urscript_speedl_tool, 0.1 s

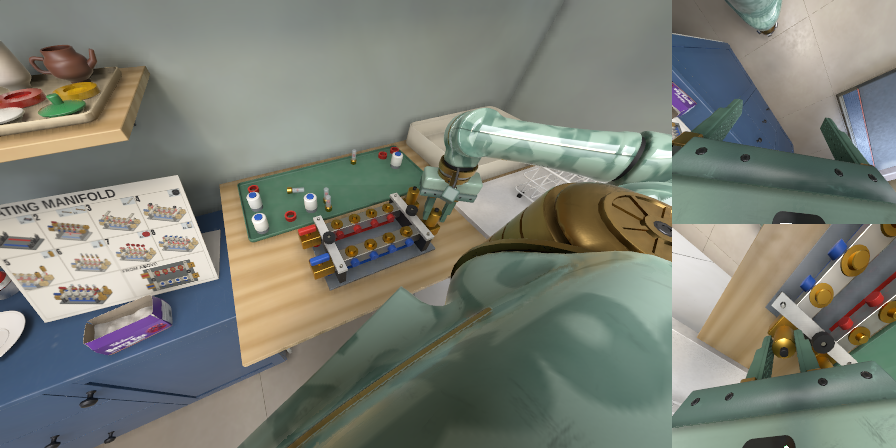R 242 414 377, 0 100 -2, -97 1 22, 29. L -446 288 -273, -1 100 0, -31 0 -95, 110. Base. Head -42 50. Camera 1411, 0 77 64, 100 0 0

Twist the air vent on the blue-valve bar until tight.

speedl(in_tool([0.004, 0.005, 0.001, -0.03, -0.03, 2.20]), a=5) # right
rq_move(199) # right
speedl(in_tool([0.000, 0.000, 0.000, 0.00, 0.00, 0.00]), a=5) # left
rq_move(0) # left
set_base([0.000, 0.000, 0.00])
set_head([0.00, 0.00])
